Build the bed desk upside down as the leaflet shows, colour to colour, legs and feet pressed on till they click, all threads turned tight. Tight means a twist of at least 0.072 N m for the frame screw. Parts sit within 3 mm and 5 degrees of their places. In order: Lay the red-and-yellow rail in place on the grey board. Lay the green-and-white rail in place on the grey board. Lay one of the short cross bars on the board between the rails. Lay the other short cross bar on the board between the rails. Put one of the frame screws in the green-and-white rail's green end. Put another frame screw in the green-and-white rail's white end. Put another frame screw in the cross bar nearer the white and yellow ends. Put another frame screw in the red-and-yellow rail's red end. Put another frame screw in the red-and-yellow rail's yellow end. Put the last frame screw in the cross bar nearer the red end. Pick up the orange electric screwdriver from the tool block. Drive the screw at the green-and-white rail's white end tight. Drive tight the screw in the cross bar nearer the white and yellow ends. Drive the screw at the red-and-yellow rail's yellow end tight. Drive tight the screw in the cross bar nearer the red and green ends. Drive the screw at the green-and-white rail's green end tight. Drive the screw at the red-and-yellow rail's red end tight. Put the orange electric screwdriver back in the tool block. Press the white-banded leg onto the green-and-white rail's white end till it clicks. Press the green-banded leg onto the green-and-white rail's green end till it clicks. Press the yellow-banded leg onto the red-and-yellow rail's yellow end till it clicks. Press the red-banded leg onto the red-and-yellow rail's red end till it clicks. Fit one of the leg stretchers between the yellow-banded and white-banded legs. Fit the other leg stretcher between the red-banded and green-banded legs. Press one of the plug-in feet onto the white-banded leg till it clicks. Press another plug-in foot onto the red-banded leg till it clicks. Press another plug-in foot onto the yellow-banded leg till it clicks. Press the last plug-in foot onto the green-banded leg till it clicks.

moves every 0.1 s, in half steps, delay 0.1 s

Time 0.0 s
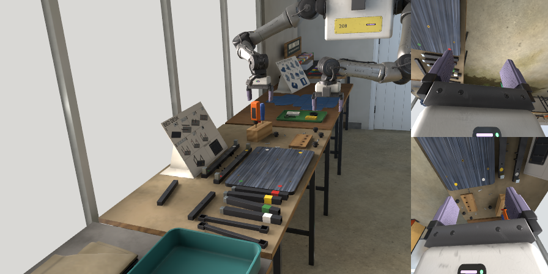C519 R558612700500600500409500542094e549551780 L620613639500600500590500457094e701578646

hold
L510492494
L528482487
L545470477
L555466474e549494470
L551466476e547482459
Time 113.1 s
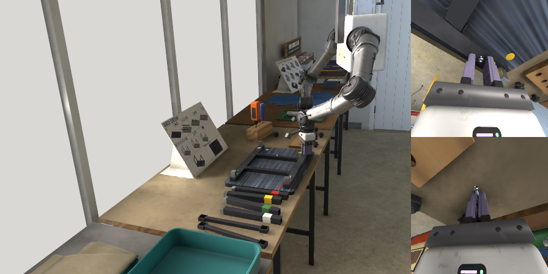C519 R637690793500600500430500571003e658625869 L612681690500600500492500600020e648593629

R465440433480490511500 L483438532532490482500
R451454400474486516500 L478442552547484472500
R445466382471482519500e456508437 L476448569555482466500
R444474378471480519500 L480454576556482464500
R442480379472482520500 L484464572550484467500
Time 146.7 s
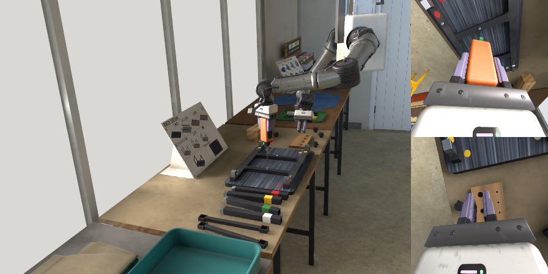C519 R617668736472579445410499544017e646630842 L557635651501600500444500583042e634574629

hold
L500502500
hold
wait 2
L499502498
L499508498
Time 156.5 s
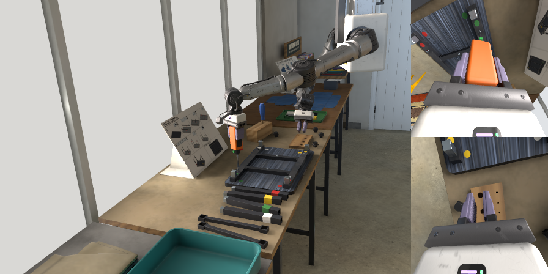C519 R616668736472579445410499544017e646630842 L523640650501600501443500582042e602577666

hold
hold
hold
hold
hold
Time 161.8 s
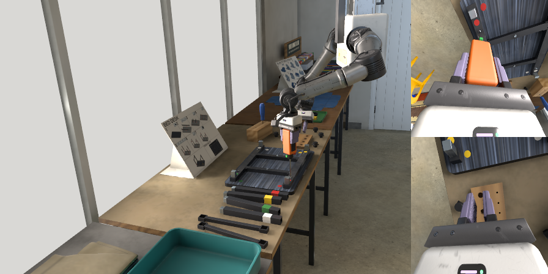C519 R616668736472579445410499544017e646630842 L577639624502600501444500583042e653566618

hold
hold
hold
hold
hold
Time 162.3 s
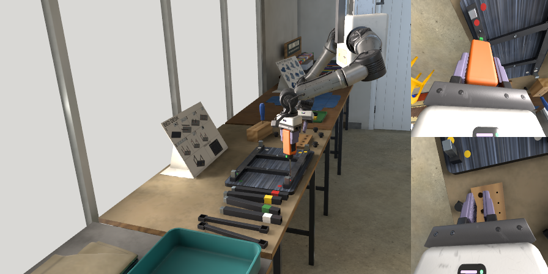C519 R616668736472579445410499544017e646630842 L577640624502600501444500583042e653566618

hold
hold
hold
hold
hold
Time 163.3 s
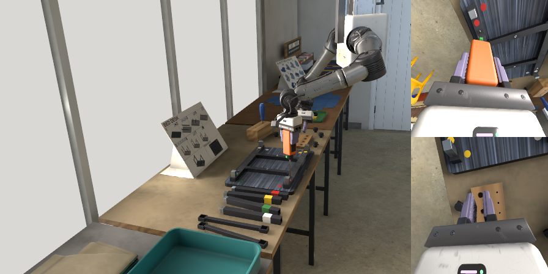C519 R616668736472579445410499544017e646630842 L577640624502600501443500582042e653566618

hold
hold
hold
hold
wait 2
L503508500498502504500
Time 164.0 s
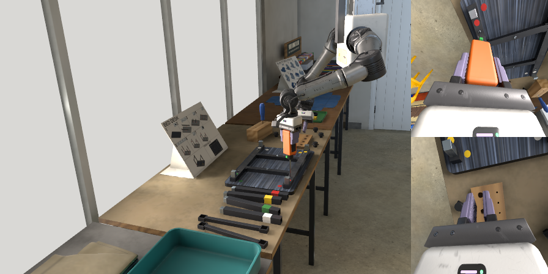C519 R616668736472579445410499544017e646630842 L577640624501600501442500581042e653566618

L503498500498498504500
L501482502
L498468504498500501500
L493462526500506500500
L491470559500514500500
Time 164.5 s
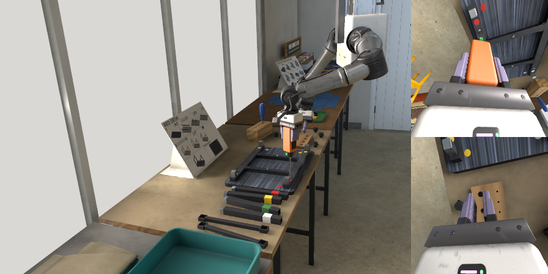C519 R616668736472579445410499544017e646630842 L577635626500600500442500582042e655564617

L488476595502524499500
L486478618502528499500
L483480630500532500500
L484484632500532500500e448520525
L486490634502532499500
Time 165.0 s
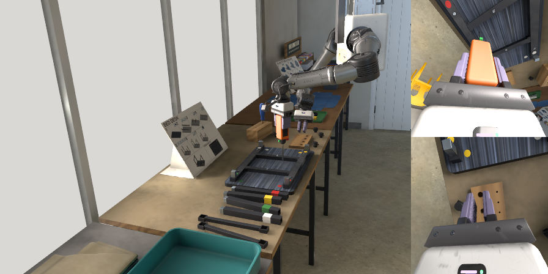C519 R617668736472579445410499544017e646630842 L574630656500600500465500593042e646568621

L484492632502532499500
L484492632500532500500
L486490634500532500500
L486488634500532500500
L486488634503532500500
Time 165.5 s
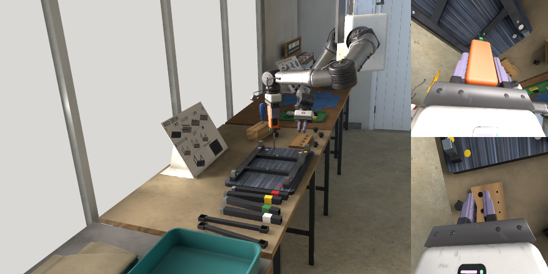C519 R617668736472579445410499544017e646630842 L570628690501600500493500600042e628576633

L487488632503530500500
L487488632500530500500e427520581
L487490632500530500500e426512589
L486490634501530502500
L487490632501530502500
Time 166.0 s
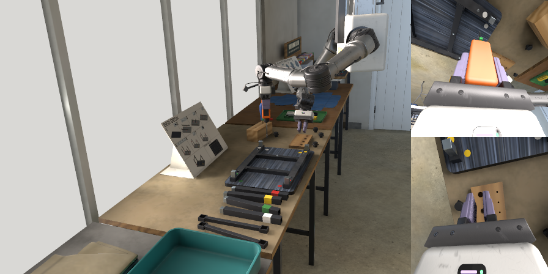C519 R617668736472579445410499544017e646630842 L566626725500600500520500598042e609581655

L489488631500530500500
L487488632500530500500
L488488634501528502500
L488488634501528502500
L489490631500528500500
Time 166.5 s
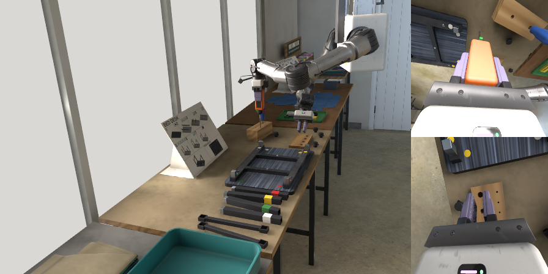C519 R617668736472579445410499544017e646630842 L563623759500600500545500589042e596582684

L490494620500524500500
L493498602501520502500
L495512566501514502500
L497524534501508502500
L498526510
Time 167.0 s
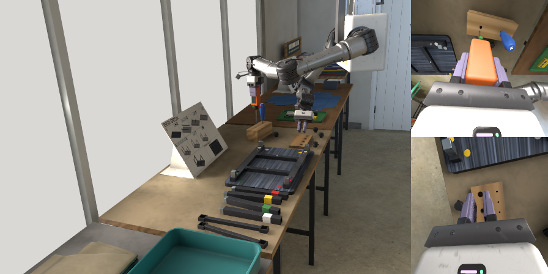C519 R617668737472579445410499544017e646630842 L562625781500600500558500581042e593582706

L498518501
L497508500
hold
hold
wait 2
L500508500
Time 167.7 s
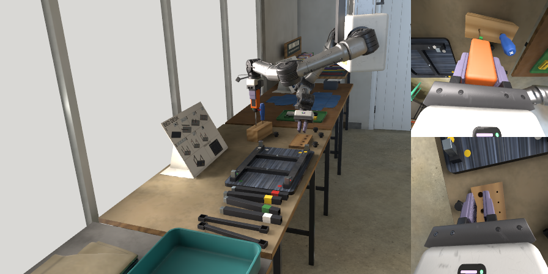C519 R617668736472579445410499544017e646630842 L561628782500600501559500581042e594583706

L500516503499500498500
L500524503
L500524503
L500516500
hold
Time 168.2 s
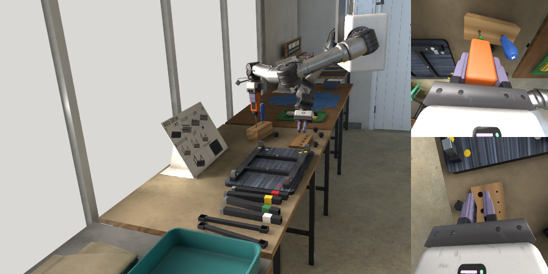C519 R617668736472579445410499544017e646630842 L561633782500600500559500581042e595585707

hold
L499516498
L499536498
L500550500
L501548502
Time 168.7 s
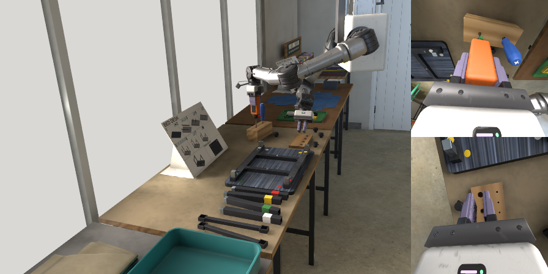C519 R617668736472579445410499544017e646630842 L561640782500600500559500581042e596588708

L500542500
L500532500
L500516500
hold
L500504500
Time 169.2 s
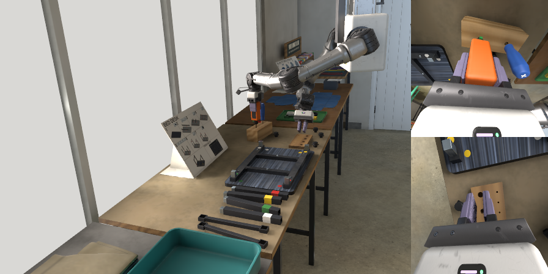C519 R616668736472579445410499544017e646630842 L561646782500600500559500581042e597591709

hold
hold
L502506499500500500524
hold
L502506499
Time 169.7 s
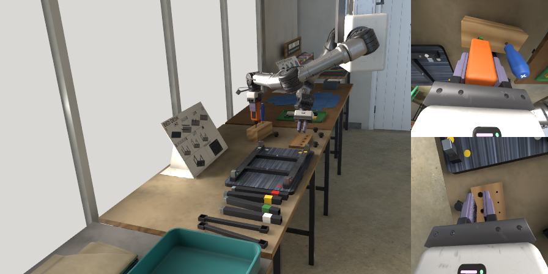C519 R616668736472579445410499544017e646630842 L561646782500600500559500581042e597591709

hold
hold
hold
hold
hold
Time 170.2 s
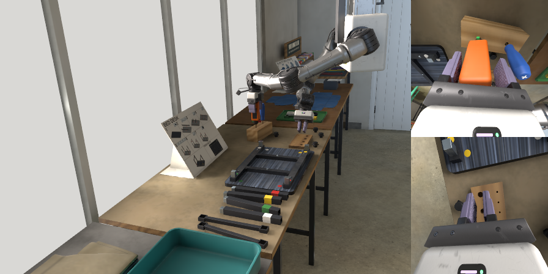C519 R617668736472579445410499544017e646630842 L561647782500600500559500581066e597592709

L500500500
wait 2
R499490530503502495500 L500476500
R495478563508504491500 L500450500
R490466599512506490500 L497428503
R489458615515506487500e486454590 L500422503e482458491
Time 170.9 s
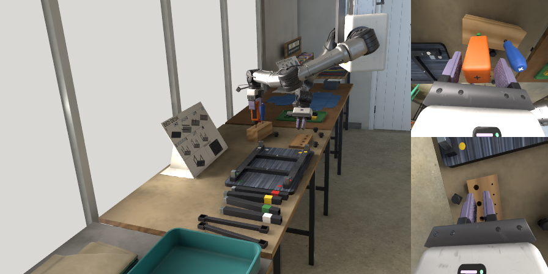C519 R616664748475582449412502547017e645627851 L561638782500600500559500581066e596588708

R491454624516506484500e486444597 L501420502
R490454627516506484500e495438598 L500420500
R492454628516508484500 L499434498500500500500
R492454628516508484500 L502452499
R492454628517510486500 L500476500
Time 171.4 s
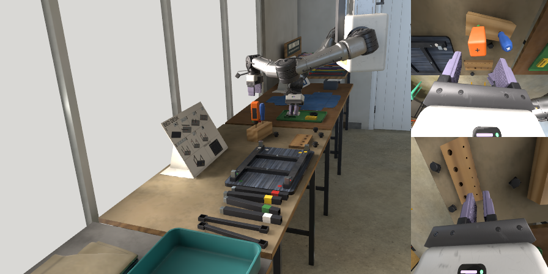C519 R613652780483591463415506553017e645611876 L561621782500600500559500581066e593579706

R493452630517510486500
R495452629517510486500
R495450629515510487500
R497450629515510487500
R500448627514510489500
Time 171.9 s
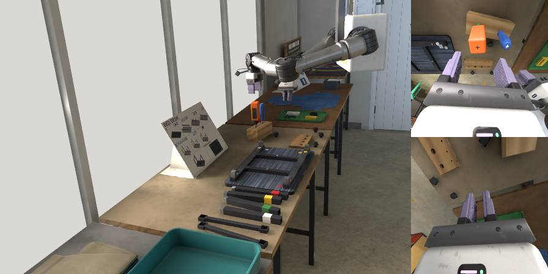C519 R612639813491597477421507561017e653593896 L561619782500600500559500581066e592578707

R506446624515512490500
R511444623515512490500
R519440621514512491500
R525438619512512493500
R536436616513512494500
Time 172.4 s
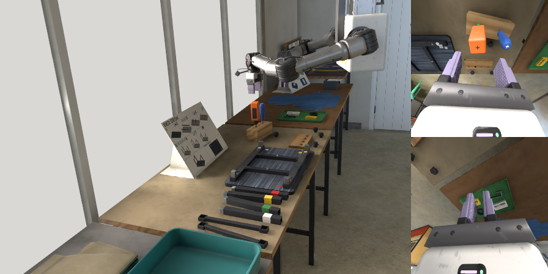C519 R615624845497599490429505570017e671574911 L561619782500600500559500581066e592578707

R541434609512512495500
R547434598510510497500
R550440586510510497500
R542452567509508498500
R530468546504506499500
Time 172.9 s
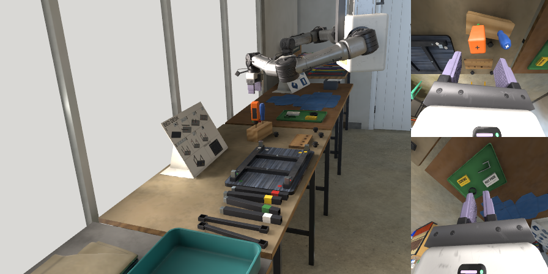C519 R627609869499600499435500576017e694557917 L561619782500600500559500581066e592578707

R516484523
hold
R500500500502500499500
hold
hold
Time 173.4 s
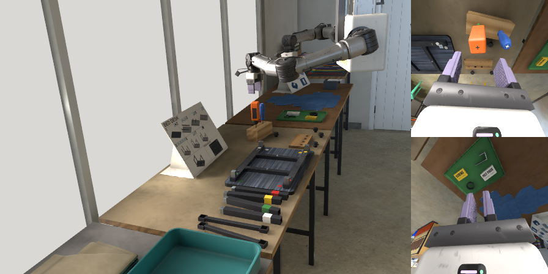C519 R629606872500600500436500577017e697555917 L561619782500600500559500581066e592578707

hold
hold
L501500502
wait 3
B501501500
B502505499
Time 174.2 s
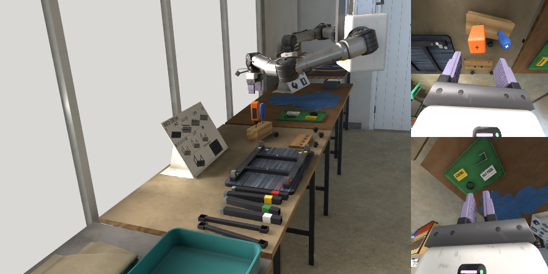C519 R629606872500600500436500577017e697555917 L561619782500600500559500581066e592578707

B504512496
B507521494
L499500496 B510531491
B513540489
B516547486
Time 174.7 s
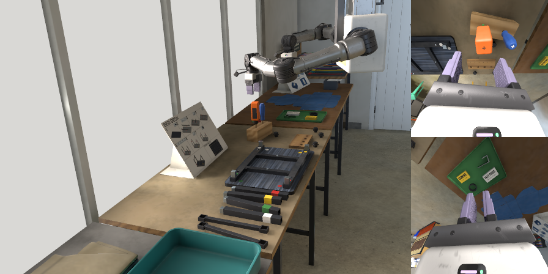C519 R627606864500600500438500578017e695555905 L558619776500600500560500580066e586578698

B518554485
B518559483
B518564482
B519567481
B519570481
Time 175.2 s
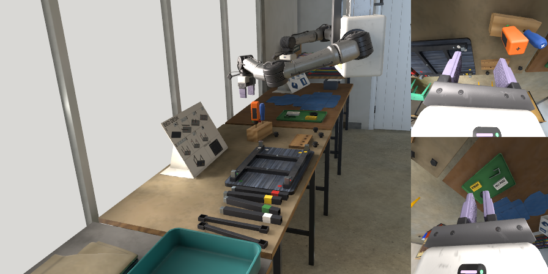C519 R620606840500600500443500582017e691555875 L546620756500600500565500576066e568578675

B518571481
B517570481
B515568481
B513565482
B512561483
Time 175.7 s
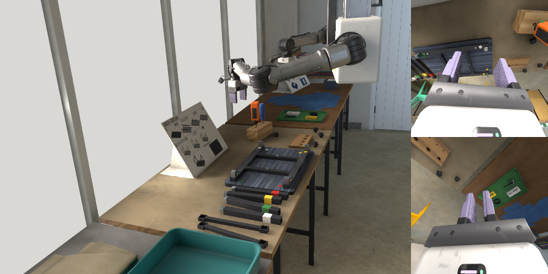C519 R611606810500600500448500586017e685555841 L532619731500600500570500571066e550578650

B510555485
B508548487
B507540489
B505532491
B502520493
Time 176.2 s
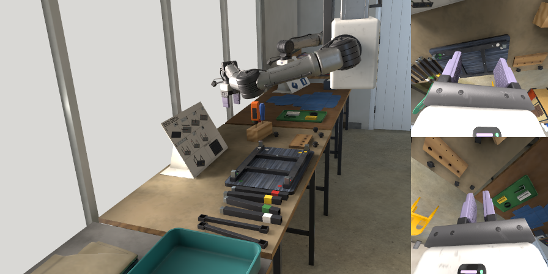C519 R606607789500600500453500588017e682555818 L523620714500600500573500568066e538578633

hold
hold
hold
hold
hold
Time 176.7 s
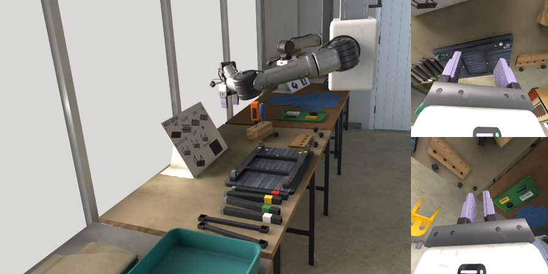C519 R606606787500600500453500589017e682555817 L522619713500600500574500567066e537578632

hold
hold
L503512471498484496478
L505524437495466493500
L506538403493448492500
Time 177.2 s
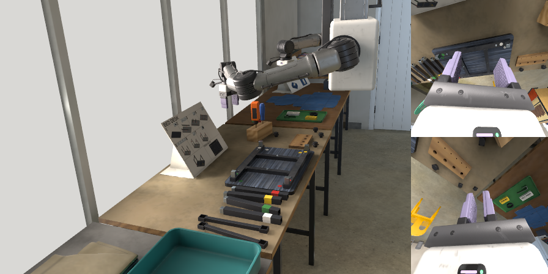C519 R606606787500600500453500589017e682555816 L522621709502600499569499573066e536580627

L510544385493436492500
L511550375491430492500
L509550374489428494500
L509548374490428497500
L511548375491428498500
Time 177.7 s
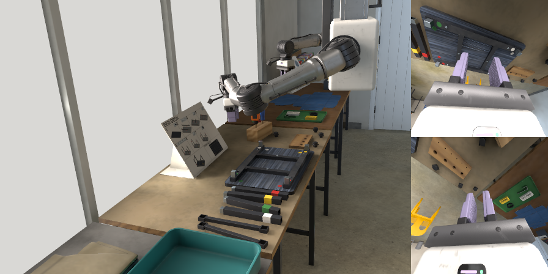C519 R606606787500600500453500589017e682555816 L524633679509600495517503598044e540590598

L511548375490426500500
L509550374490426500500
L508548375489424501500
L511548375489424501500
L512548376489424501500
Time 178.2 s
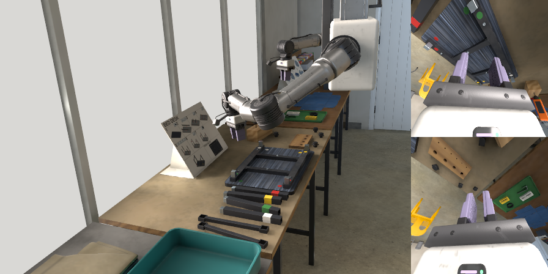C519 R606606786500600500453500589017e682555816 L527645646512599494452511587044e552593570

L511548375487422500500
L511548375484422500500e552480419
L512546376483422499500
L514544378481422498500
L514542380481422498500
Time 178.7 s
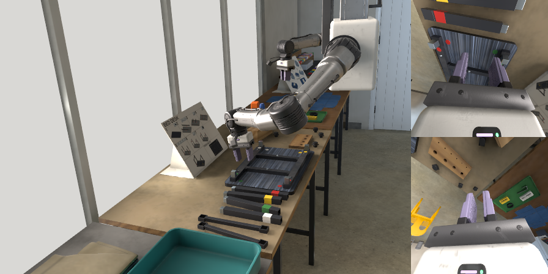C519 R606606787500600500453500589017e682555816 L530657614517598491408519534044e566589550

L513540385477422497500
L513538388474422494500
L512536392471424495500
L514534393467426494500
L517532396463428491500
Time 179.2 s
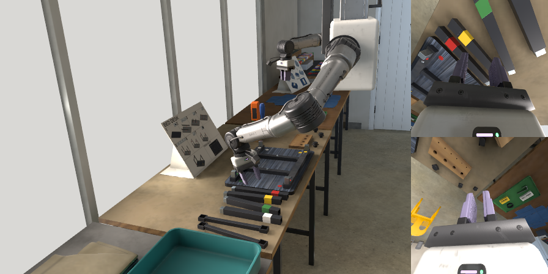C519 R606606787500600500453500589017e682555816 L534667585529595485410522463044e574586542

L516530400461432491500
L513526410461440491500
L513522423463448491500
L510516443472462493500
L507512462480474497500
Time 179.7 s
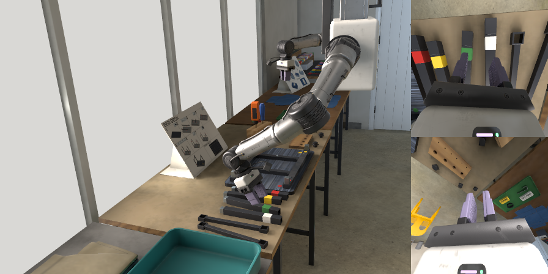C519 R606606787500600500453500589017e682555816 L538674561547585476445507417044e575588542

L503506477487484497500
L503504487491492498500
L499502494496496499500
hold
L500500500
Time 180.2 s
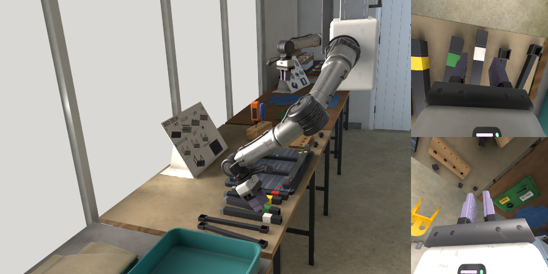C519 R606606787500600500453500589017e682555816 L539676557551582474455500411044e575589542

hold
hold
L500524500
L500548500
L500558503
L500548503
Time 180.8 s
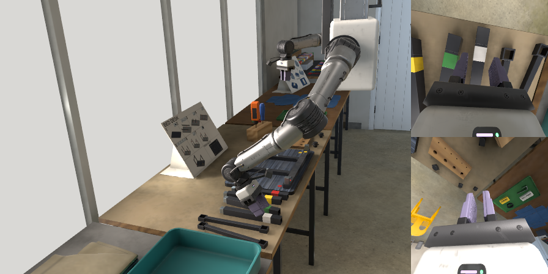C519 R606606787500600500453500589017e682555816 L539683557552582474455500411044e574594546

L500528500
hold
L498500499
L498500499500500500460
L500500500500500500460e494494501
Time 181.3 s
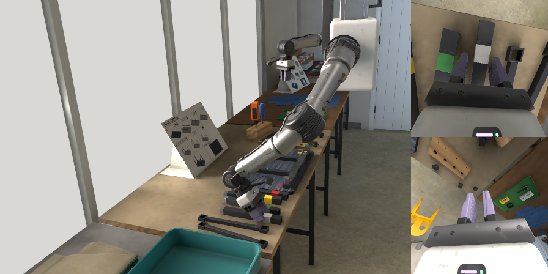C519 R606606787500600500453500589017e682555816 L539687557551582474455500411044e574596548

L500500500500500500460
L500498500500500500461
L500500500
hold
hold
hold
